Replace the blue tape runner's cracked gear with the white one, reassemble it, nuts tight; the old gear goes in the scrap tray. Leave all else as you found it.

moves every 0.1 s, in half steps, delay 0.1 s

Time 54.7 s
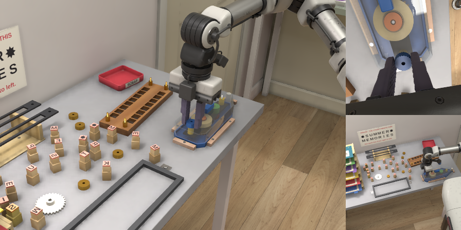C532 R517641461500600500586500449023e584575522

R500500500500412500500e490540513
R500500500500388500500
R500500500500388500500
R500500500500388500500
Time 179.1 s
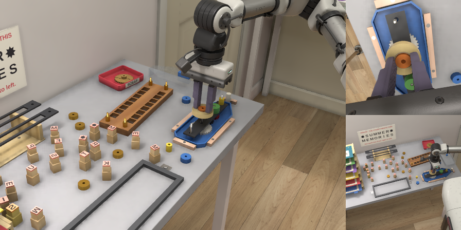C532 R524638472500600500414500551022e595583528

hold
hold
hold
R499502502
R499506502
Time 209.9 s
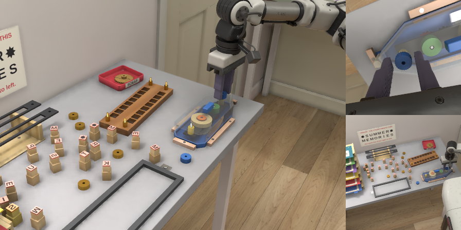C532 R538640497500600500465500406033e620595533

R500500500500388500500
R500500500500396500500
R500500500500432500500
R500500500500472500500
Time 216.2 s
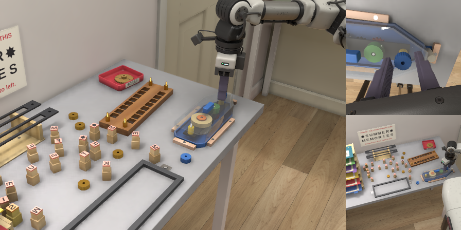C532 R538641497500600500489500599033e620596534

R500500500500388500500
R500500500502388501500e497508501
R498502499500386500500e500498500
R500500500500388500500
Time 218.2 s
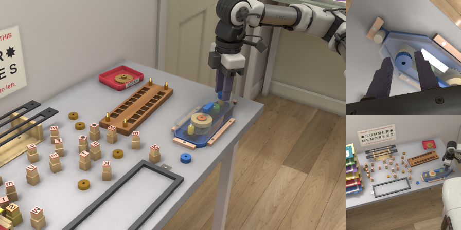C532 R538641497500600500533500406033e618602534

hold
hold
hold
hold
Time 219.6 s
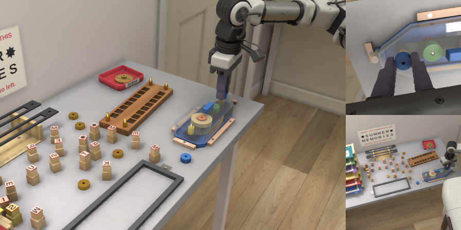C532 R538641497500600500440500420023e621592533

R500500500500612500500
R500500500500612500500
R500500500500612500500
R500500500500612500500
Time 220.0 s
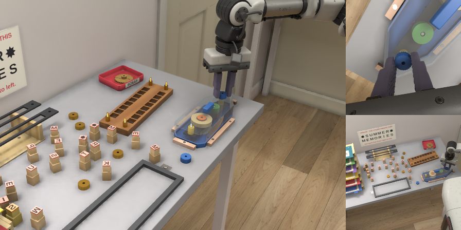C532 R538641497500600500401500486023e622585531

R500500500500612500500e505474491
R500500500499612502500e504490495
R499500502499612502500e503494497
R499500502500612500500e501504503
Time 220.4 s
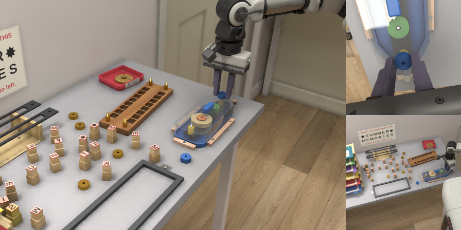C532 R538641497500600500420500560023e623581529

R500500500500612500500
R500502500500612500500e499506502
R500502500500612500500e500500500
R499502502500612500500e499506502
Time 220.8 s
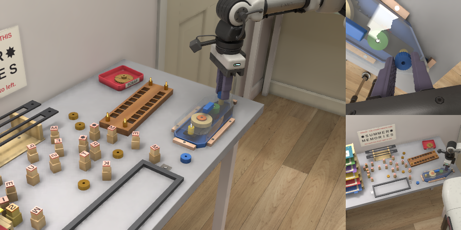C532 R538641497500600500487500599023e623581529

R500502500500612500500e502500501
R500502500500612500500e500500500
R500502500500612500500e501504503
R500502500499612502500
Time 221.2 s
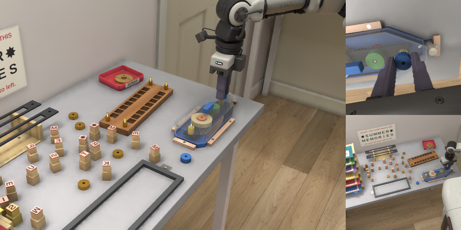C532 R538641497500600500561500579023e623581529

R500502500499612502500e502504501
R500502500500612500500e500502500
R499502502500612500500e501506503
R499502502500612500500e502500501
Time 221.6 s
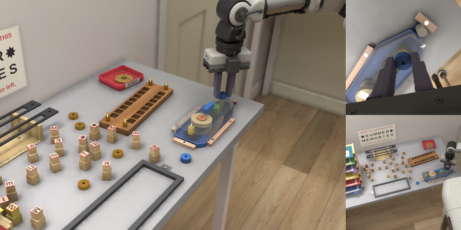C532 R538641497500600500599500513023e623580529

R499502502500612500500
R500502500499612502500e503468486
R500502500499606502510
R500502500500570500500
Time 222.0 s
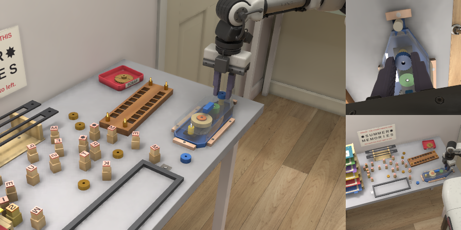C532 R538641497500600500579500439023e624575527

hold
hold
R500498500499492502500
R500498500499456502500
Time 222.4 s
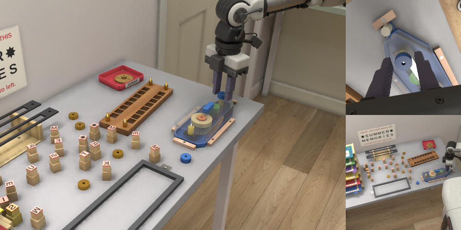C532 R538641497500600500565500424033e624574527

R500500500500416500500e498540516
R500502500501392498500
R500500500500388500500
R500500500500388500500
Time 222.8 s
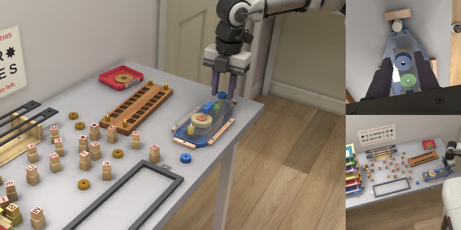C532 R538641497500600500596499472033e623582530

R500500500502388501500
R498500499502388501500
R500500500500388500500e491542512
R500502500500388500500
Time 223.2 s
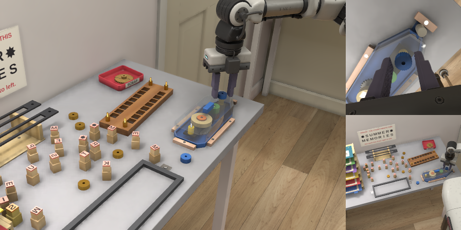C532 R538641497500600500582500557033e621590532

R500502500500388500500
R500500500500388500500
R500500500500388500500e497506501
R500500500500388500500
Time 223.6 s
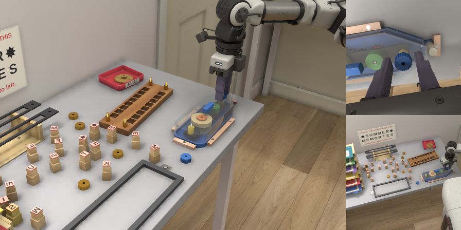C532 R538641497500600500527500596033e620596533

R502500501502388501500
R500500500500388500500e503494499
R500500500500388500500
R500498500500388500500e496506500
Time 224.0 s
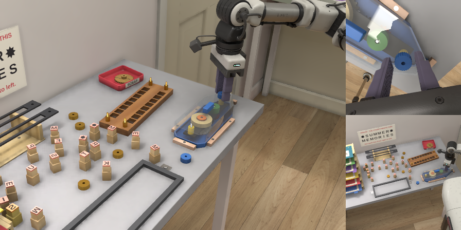C532 R538641497500600500451500587033e620595533

R500500500500386500500e498498499
R500502500500388500500e503492499
R500500500500388500500
R500500500500388500500e500500500
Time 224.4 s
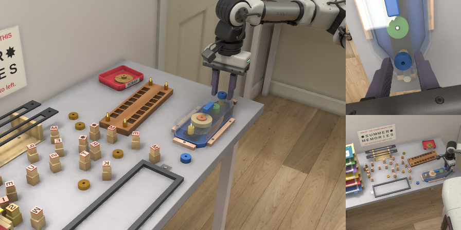C532 R539641497500600500404500527033e620597534

R500500500500388500500e503492499
R500500500500388500500
R500500500500388500500e500500500
R500502500500388500500e503494499
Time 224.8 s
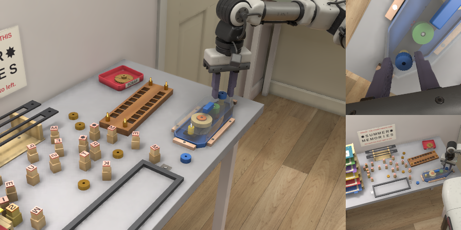C532 R538641497500600500413500450033e620597534

R500500500500388500500
R500500500500388500500e500500500
R497500501500388500500e500496500
R500500500500388500500
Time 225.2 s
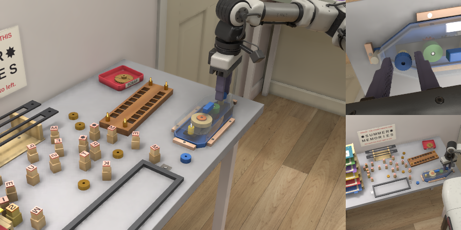C532 R538641497500600500484500401033e620596534

R500500500500394500500
R500500500500430500500
hold
hold
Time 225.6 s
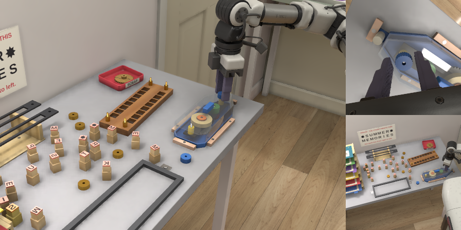C532 R538641497500600500534500406033e619600534

R500500500500500500481
hold
hold
hold
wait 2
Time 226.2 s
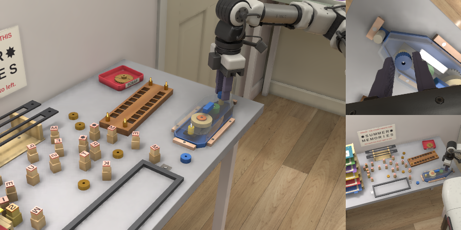C532 R538641497500600500534500406023e619600534

hold
hold
R500500500500544500500
R500500500500588500500
R500500500500612500500
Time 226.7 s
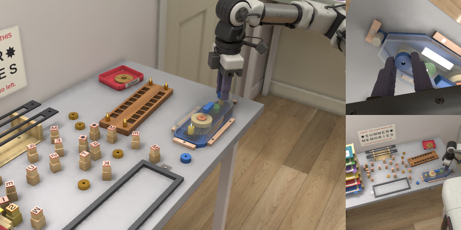C532 R538641497500600500505500400023e620598534

R500500500500612500500
R500500500500612500500e510458491
R500500500500612500500
R500500500500612500500
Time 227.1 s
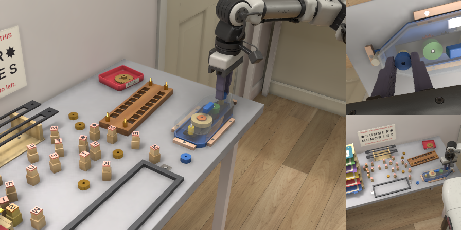C532 R538641497500600500426500433023e621590532

R500500500500612500500
R500500500500612500500
R500500500500614500500
R500500500500614500500e504484495
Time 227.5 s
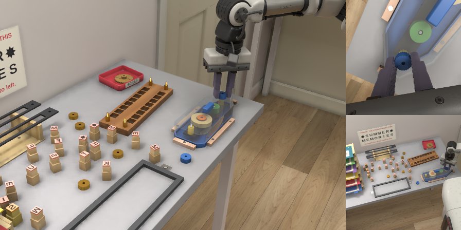C532 R538641497500600500400500496023e623582530

R500500500500612500500e501494498
R499500502500612500500e499504502
R500500500500612500500e500500500
R500502500500612500500e501496498
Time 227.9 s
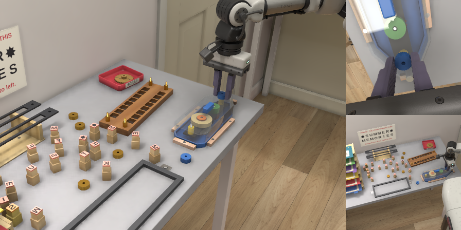C532 R538641497500600500434500575023e623581530

R500502500500612500500e499504502
R500502500500614500500
R499502502500614500500e501504503
R500502500500612500500e502500501
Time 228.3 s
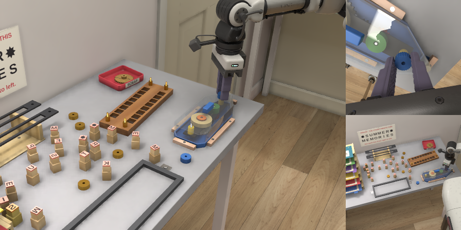C532 R539641497500600500506500600023e623580529

R499502502499612502500e501510503
R499502502499614502500e504500500
R500500500500482500500e498498499
hold
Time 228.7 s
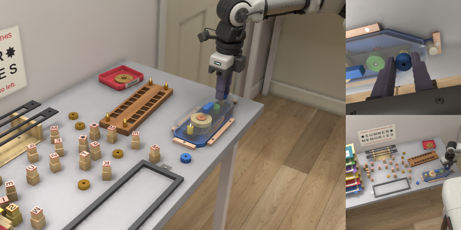C532 R538641497500600500535500594024e623581529

hold
hold
hold
R500500500500498500510
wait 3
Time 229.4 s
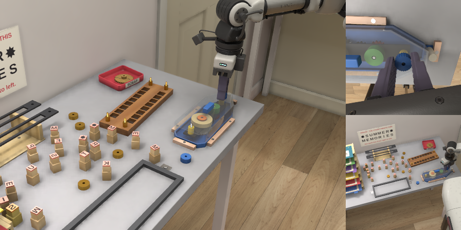C532 R538641497500600500527500596023e623581529

hold
hold
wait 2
R501486498
R500472496500498500500
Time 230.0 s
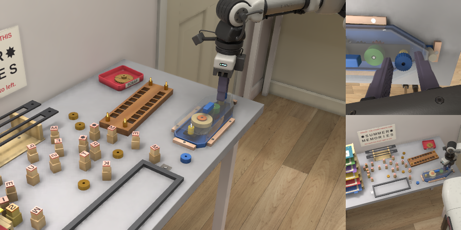C532 R538640497500600500527500596033e623580529

R493464484500480500500
R485466466500458500500
R473476438500436500500
R464486415501422498500
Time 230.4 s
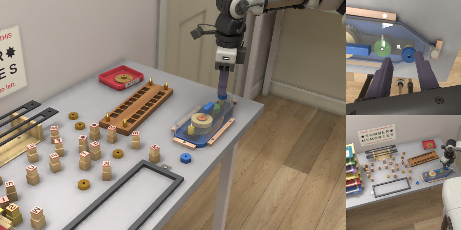C532 R536634492500600500508500600033e617579529

R460494405501412498500
R459498402500410500500
R459500402498410499500
R459502402498410499500
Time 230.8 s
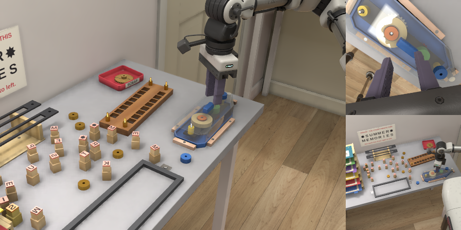C532 R528633473500600501449499586033e596581528

R459502402498410499500
R460504403499412502500
R460512405499412502500
R461524412500414500500
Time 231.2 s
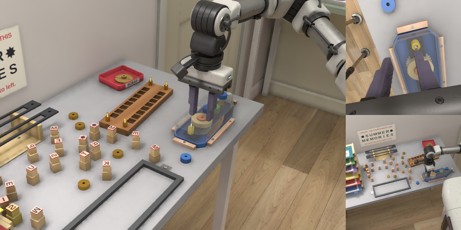C532 R520634453500600500408500539033e574585522

R470540433500420500500
R482552457498434499500
R493550480497460501500
R497538492
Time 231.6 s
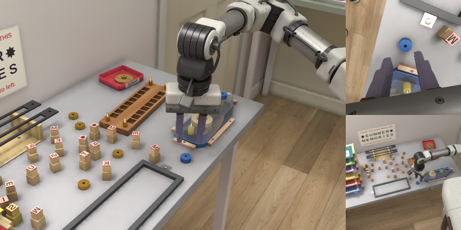C532 R515643441501600500401501486033e563592517

R500520500
hold
hold
hold
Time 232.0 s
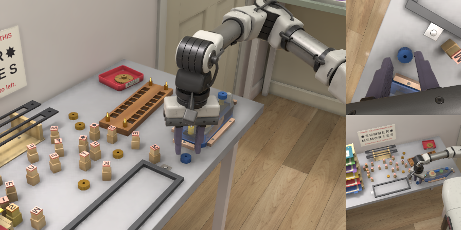C532 R515646441500600500401500485033e563593517

R497514501
R495528502
R496532500
R500524500
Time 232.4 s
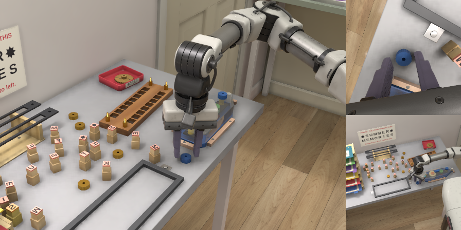C532 R514650441500600500401500485033e563595517

R500512500
hold
hold
R500500500500500500486
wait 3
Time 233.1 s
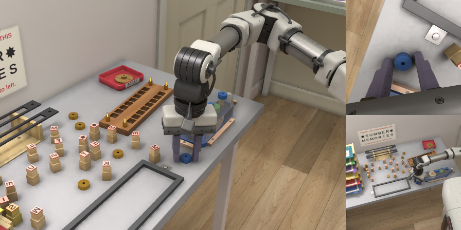C532 R514652441500600500401500485032e563596518

hold
hold
hold
R500500500500500500493
R500500500500500500504
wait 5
R500482500
R500464500
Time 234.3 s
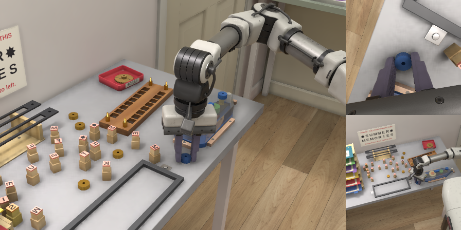C532 R514652441500600500401500485023e563596517

R500448500e501480496
R501442503500492500500e500480494
R502440511500456500500e504490500
R504444527500414500500e522482511
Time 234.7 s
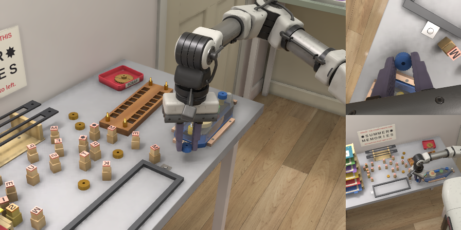C532 R514641441500600500402500481023e563592517

R507462548500390500500e535490520
R510478562502386501500e549488528
R512498569503386499500e552502531
R511508566501388498500e553502529
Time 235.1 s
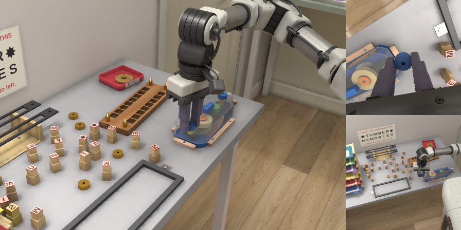C532 R516634453500600500450500413023e572590522

R506520550500406500500e543502521
R505524532500430500500e527510515
R503518514502460501500
hold
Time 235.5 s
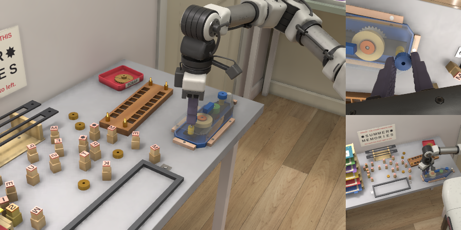C532 R517638460500600500497500400023e579592526

hold
hold
R500502500500492500500
R499504502500476500500
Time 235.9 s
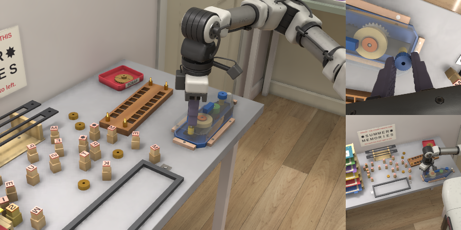C532 R517638461500600500502500400023e578593526

R499504502498464499500
R499504502500460500500
R500506500500460500500
R500506500500460500500
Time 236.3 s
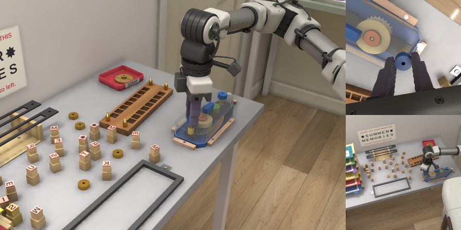C532 R517639461500600500532500405023e578596526

R500506500500460500500
R500504500500460500500
R501506498500460500500
R500506500500460500500
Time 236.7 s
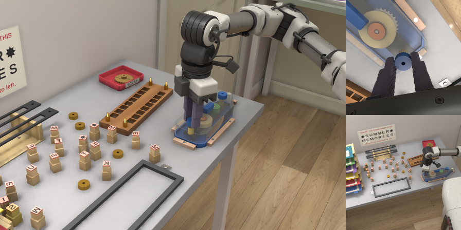C532 R517640461500600500554500416023e577599526

R500504500500470500500
R500502500500484500500
hold
hold
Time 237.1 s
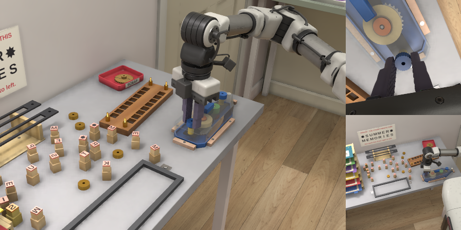C532 R517641461500600500566500424023e577600526

R500502500500544500500
R500502500500588500500
R500502500500610500500
R500502500500612500500
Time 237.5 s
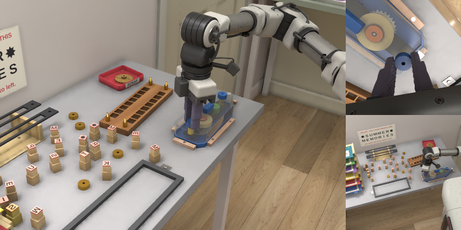C532 R517641461500600500514500401023e578596526

R500502500500612500500
R500502500500612500500
R500502500500612500500
R500502500500612500500
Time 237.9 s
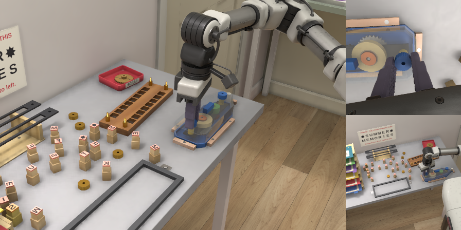C532 R517641461500600500439500421023e580590526

R500502500500612500500
R500502500500612500500
R500502500500612500500
R500502500500612500500e506478496
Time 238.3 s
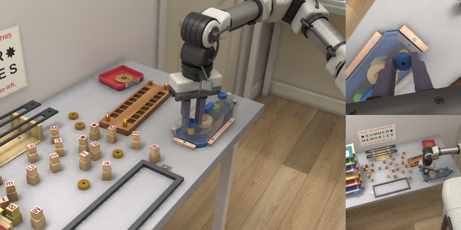C532 R517641461500600500403500477023e582582524

R500502500500612500500e503492499
R500502500500612500500e501496498
R500502500500612500500e499506502
R500502500500612500500
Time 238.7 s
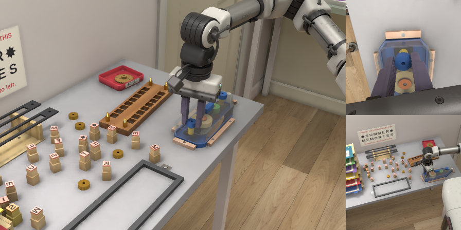C532 R517641461500600500415500553023e582581524

R500502500500612500500e500500500
R500502500500612500500e499504502
R500502500500612500500e499504502
R500502500500612500500e499506502
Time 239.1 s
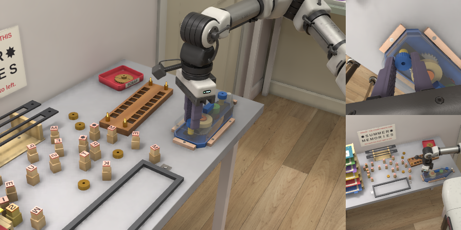C532 R517641461501600500487500599023e582581524

R500502500500612500500
R500502500500612500500e499506502
R500502500500612500500e499504502
R500502500500612500500e500498500
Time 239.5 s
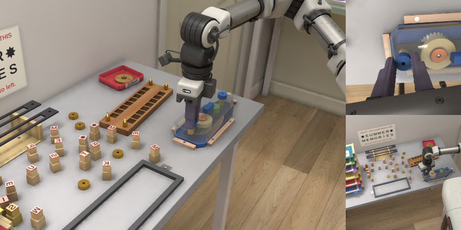C532 R517641461501600500561500579023e582581524

R500502500500612500500e500500500
R500502500500612500500e501496498
R500502500500612500500e497508501
R500502500500612500500e498502499
